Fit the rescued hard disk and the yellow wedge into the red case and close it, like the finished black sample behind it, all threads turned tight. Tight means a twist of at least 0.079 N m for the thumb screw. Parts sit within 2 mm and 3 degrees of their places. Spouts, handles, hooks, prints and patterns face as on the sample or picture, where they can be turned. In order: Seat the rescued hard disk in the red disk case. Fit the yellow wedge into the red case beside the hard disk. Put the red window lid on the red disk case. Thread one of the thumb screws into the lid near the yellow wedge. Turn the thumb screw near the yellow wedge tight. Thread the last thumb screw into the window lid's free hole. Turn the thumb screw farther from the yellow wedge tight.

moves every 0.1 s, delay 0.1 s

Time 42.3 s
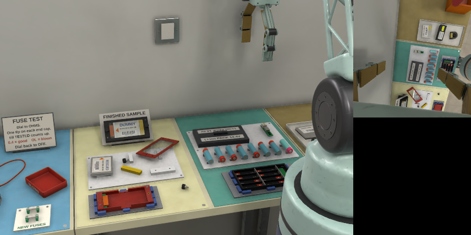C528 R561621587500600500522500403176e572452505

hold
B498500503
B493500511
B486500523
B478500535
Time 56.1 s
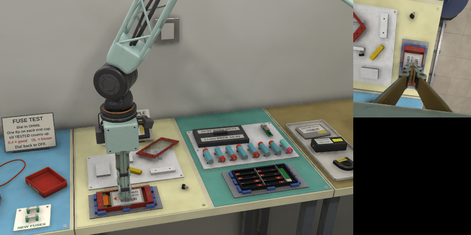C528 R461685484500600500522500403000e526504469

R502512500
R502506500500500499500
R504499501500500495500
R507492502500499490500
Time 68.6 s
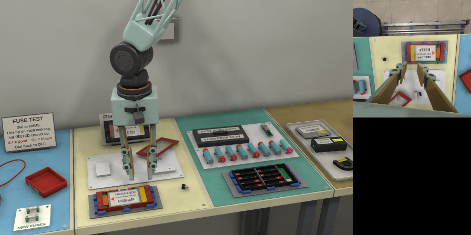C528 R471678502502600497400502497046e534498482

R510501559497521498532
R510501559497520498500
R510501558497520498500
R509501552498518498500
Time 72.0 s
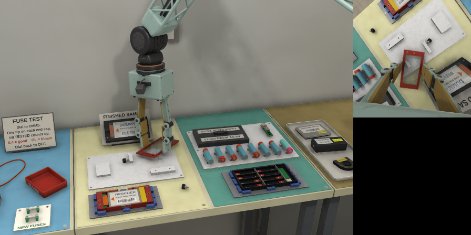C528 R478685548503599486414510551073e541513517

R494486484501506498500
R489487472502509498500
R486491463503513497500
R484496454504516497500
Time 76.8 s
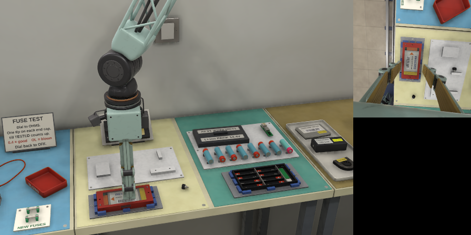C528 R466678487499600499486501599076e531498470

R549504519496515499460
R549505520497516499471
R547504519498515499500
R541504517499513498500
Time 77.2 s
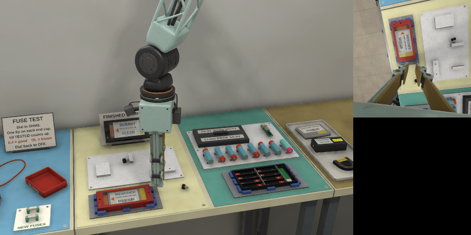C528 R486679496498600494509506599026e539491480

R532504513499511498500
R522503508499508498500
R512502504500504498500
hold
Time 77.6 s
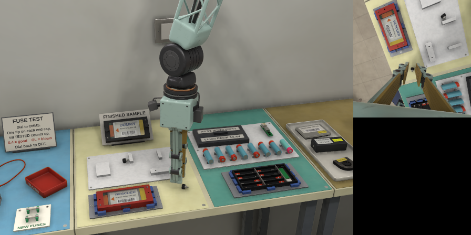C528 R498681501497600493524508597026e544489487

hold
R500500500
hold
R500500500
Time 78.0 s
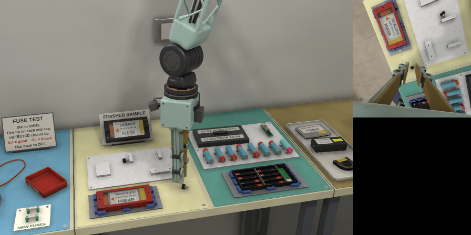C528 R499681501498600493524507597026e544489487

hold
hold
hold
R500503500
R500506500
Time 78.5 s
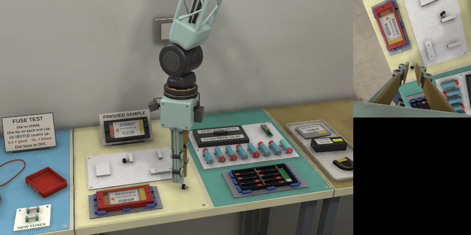C528 R499681501499600493524507597026e544489487

R500511500
R500513500
R499513500
R499512500
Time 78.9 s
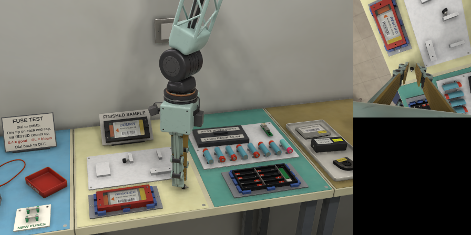C528 R499685501499600493524507597026e542492488

R500508500
hold
R500500500
R500500500500500501485
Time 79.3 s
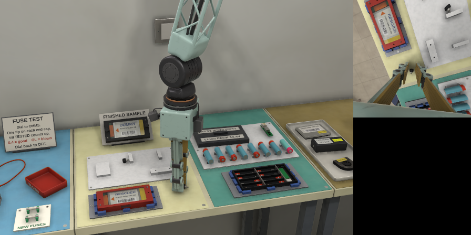C528 R499688501499600493524507597026e540494489

hold
hold
hold
hold
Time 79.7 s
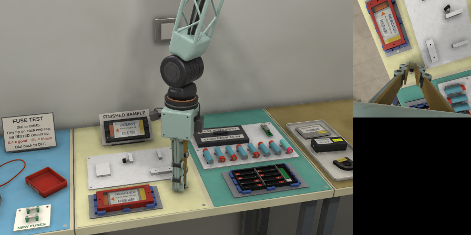C528 R499688501498600493524507597015e540494489

hold
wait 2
R500496500
R500490500
R500482500500499499500
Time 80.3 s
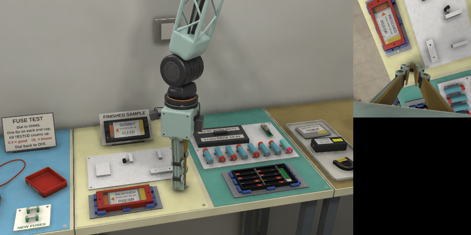C528 R498687501498600493524507597014e541494489

R499477499499495499500
R497477499500487498500
R496479498500478497500
R493487497501468495500
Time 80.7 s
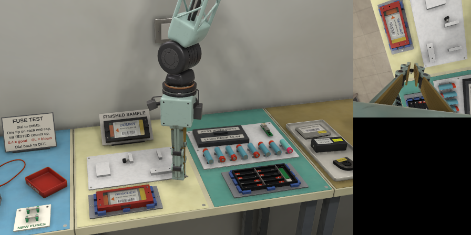C528 R498678501500600493511507599014e545488487

R492494496501460493500
R490498495501455492500
R490499495501453491500
R491499495501453490500
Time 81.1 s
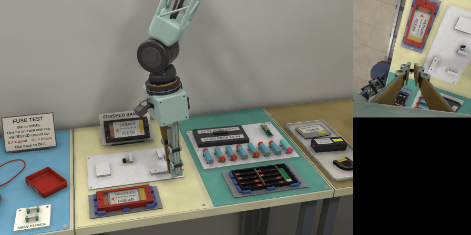C528 R494675499513599498453508588014e542489481

R491500495501453489500
R491500494501453488500
R490500493501454486500
R490499493501454484500
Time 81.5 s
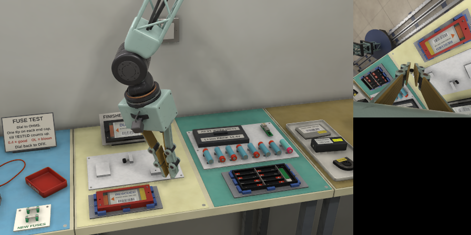C528 R491674497526596511410520538014e534495472

R491500493501454482500
R492501493501456481500
R492501492502457479500
R491502492502457477500
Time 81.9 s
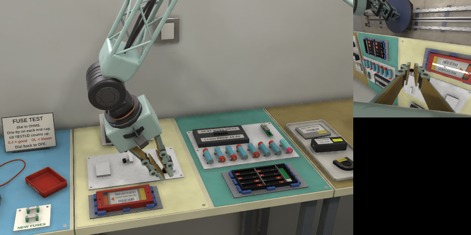C528 R487674494536588532413544477014e525503459

R492502491503458475500
R493502492503459473500
R494502492504460471500
R493502492505462468500
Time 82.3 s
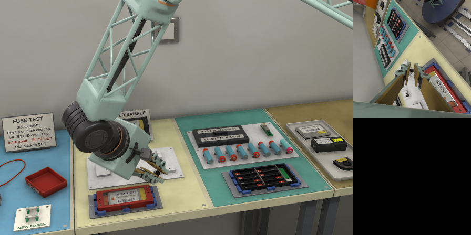C528 R484674491539572557463569438014e517513443

R493502492506464467500
R494503492507466465500
R496503493507468464500
R496504493508470463500
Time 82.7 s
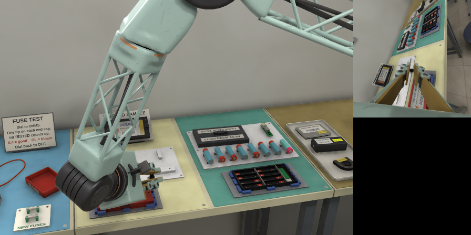C528 R480675488533549581533574442014e510528426

R496504494510472462500
R496504494511474461500
R497504494512476461500
R498504495513480462500
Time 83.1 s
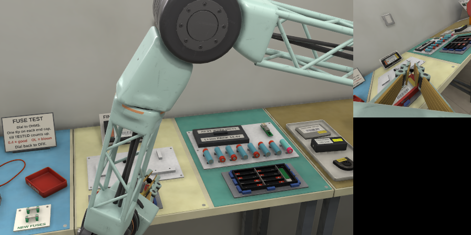C528 R478676485518522596585545474014e505545413

R498506496513483466500
R498509498511488474500
R500510499508492482500
R501509499504495490500
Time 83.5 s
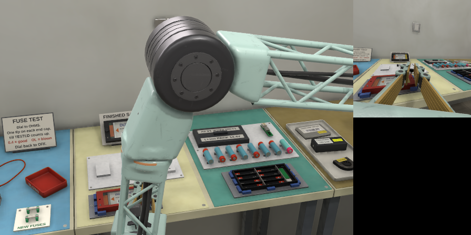C528 R477678484501501600600506499014e502561405

R501506500501498496500
hold
hold
hold
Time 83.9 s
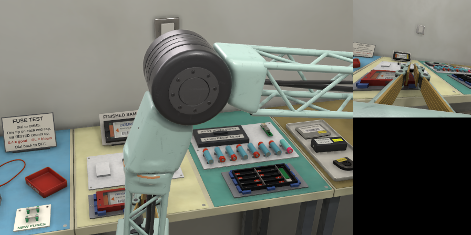C528 R477681484498499600600499502014e501566404

hold
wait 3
R500501500
R500502500499500501500
R500504499
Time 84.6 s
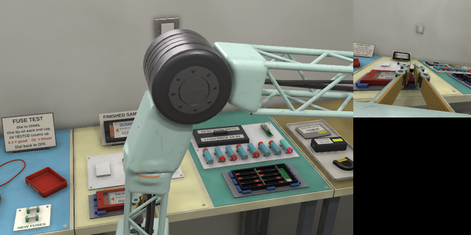C528 R477681484498499600600500502014e501566404

R500505499
R500505500499500500500
R500504501
R500503500
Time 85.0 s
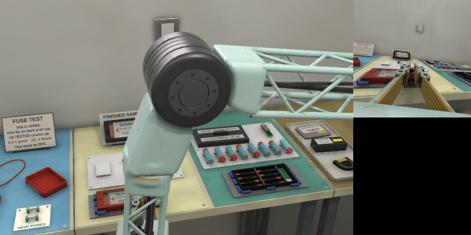C528 R477683483499500600600501501014e501567404

R500503499
hold
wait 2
R500502500499500500515
hold
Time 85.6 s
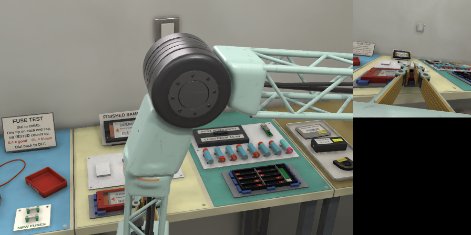C528 R477683483498500600600500502014e501567404

hold
hold
hold
hold
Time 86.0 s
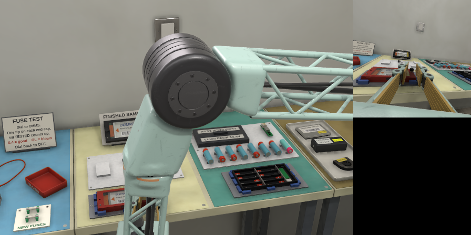C528 R477684483498501600600500502029e501567404

R500499500499500500500
R500498500496500500500
R500497500490500500500
R501495499484500499500
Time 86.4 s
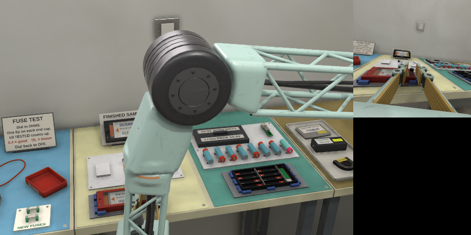C528 R477683483498503600600500502029e502565404

R500494499478500499500
R500495500474501500500
R500495501472501500500
R500496502471501500500
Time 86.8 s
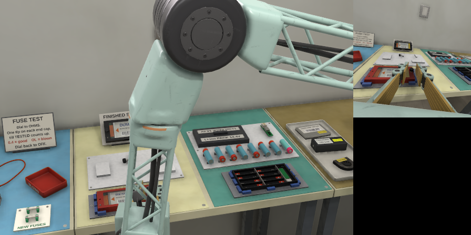C528 R477682483498529596600500503029e507542408

R500497503469502500500
R500497504468502499500
R499498504468501499500
R499499504469501500500
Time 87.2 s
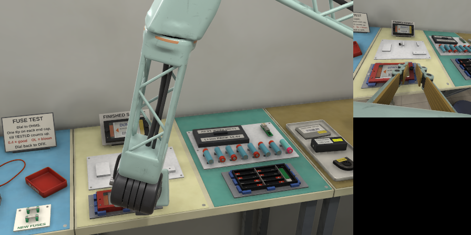C528 R478681484499564576600499502029e517514423

R500499504470501500500
R500500504473501500500
R499500504476501500500
R499502505478500500500
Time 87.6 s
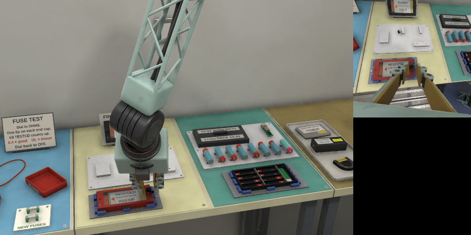C528 R478680485501590543600499501029e528496448

R500501505480500500500
R499502504482500501500
R499502503484500501500
R500502503485500500500
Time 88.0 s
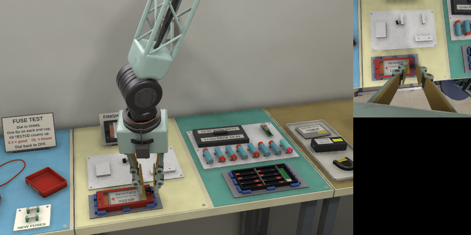C528 R477681487501598519600499502029e532494462

R500502503486500500500
R500502502489500501500
R500502501492500501500
hold
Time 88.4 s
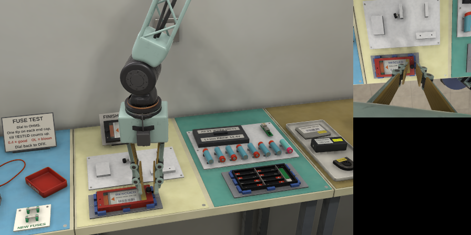C528 R477681488501600504600499502029e533494470

hold
R500500500
hold
hold
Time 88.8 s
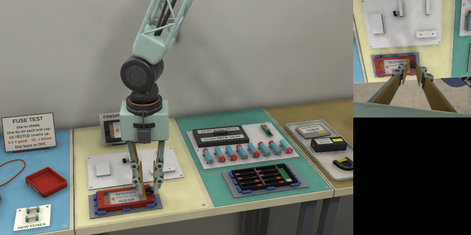C528 R477681488500600500600500502029e534495472

hold
R500500501500501501500
R500500501500501501481
R500500501
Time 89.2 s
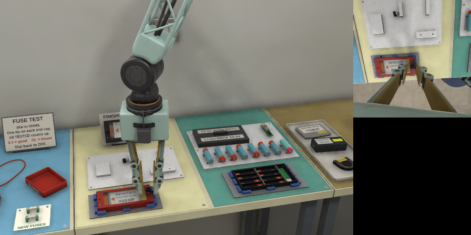C528 R477681488500600500600500501029e534494472

hold
hold
R500500500
hold
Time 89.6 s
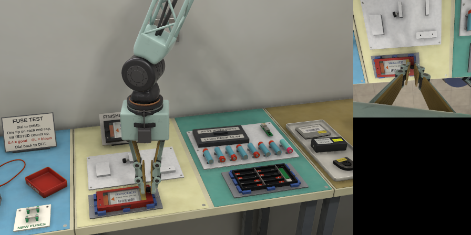C528 R477682488499600500600501501014e534495472

R500500500500503500500
R500500500500517500500
R500500500500532500500
R500500500499540500500
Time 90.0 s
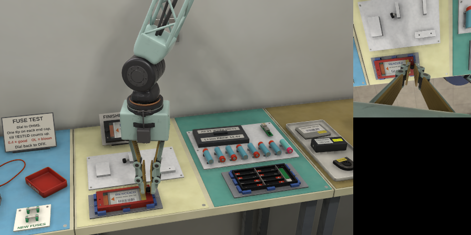C528 R477682488499600500600501491014e534495472

R500500500499542500500
R500500500499542500500
R500500500500542500500
R500500500500542500500
